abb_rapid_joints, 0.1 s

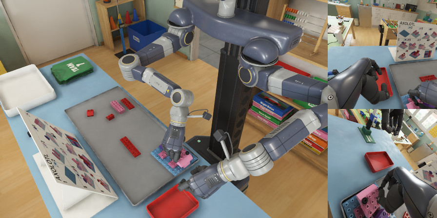R joints -5 80 -91 86 47 -71 66, 437 172 856, -1 0 -100, 85 53 0, 0, tips 18 35 106, 19 54 108, 7 44 66, -10 42 58, -21 41 53. L joints 79 98 -102 88 140 -42 4, 513 304 950, -4 -68 -73, -99 -5 10, 15, tips 17 -26 107, 17 -67 108, 6 -44 74, -10 -40 66, -22 -39 59. Torso joints 499. Base. Camera 831 625 1649, -45 -60 -67, -78 63 -4
T_ROB_R: MoveAbsJ [-5.5,80.0,-90.5,86.2,46.9,-71.5,66.1], vmax, fine, tool0;
T_ROB_R: g_MoveTo 0.0;
T_ROB_R: Set_thumb [17.8,34.7,106.1];
T_ROB_R: Set_index [19.2,54.4,108.0];
T_ROB_R: Set_middle [6.7,44.1,65.6];
T_ROB_R: Set_ring [-10.1,42.1,58.5];
T_ROB_R: Set_little [-21.3,40.5,53.0];
T_ROB_L: MoveAbsJ [79.4,98.3,-101.9,88.3,140.2,-41.9,4.2], vmax, fine, tool0;
T_ROB_L: g_MoveTo 14.5;
T_ROB_L: Set_thumb [17.0,-26.0,106.8];
T_ROB_L: Set_index [17.4,-67.5,107.9];
T_ROB_L: Set_middle [6.5,-43.5,74.3];
T_ROB_L: Set_ring [-9.8,-40.0,65.9];
T_ROB_L: Set_little [-21.5,-39.5,59.3];
Set_torso [498.9];
Set_base [0.0,0.0,0.0];

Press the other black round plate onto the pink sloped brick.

T_ROB_R: MoveAbsJ [-5.7,79.8,-90.7,86.0,46.6,-71.4,66.2], vmax, fine, tool0;
T_ROB_R: Set_thumb [17.8,37.7,104.4];
T_ROB_R: Set_index [19.7,51.0,106.2];
T_ROB_R: Set_middle [6.6,44.2,65.0];
T_ROB_R: Set_ring [-10.2,42.3,58.3];
T_ROB_R: Set_little [-21.2,40.9,52.9];
T_ROB_L: g_MoveTo 15.0;
T_ROB_L: Set_thumb [17.2,-25.5,106.8];
T_ROB_L: Set_index [17.4,-67.6,108.0];
T_ROB_L: Set_middle [6.5,-43.9,73.7];
T_ROB_L: Set_ring [-9.9,-40.1,65.4];
T_ROB_L: Set_little [-21.3,-39.5,59.0];
Set_base [0.1,-0.1,0.0];
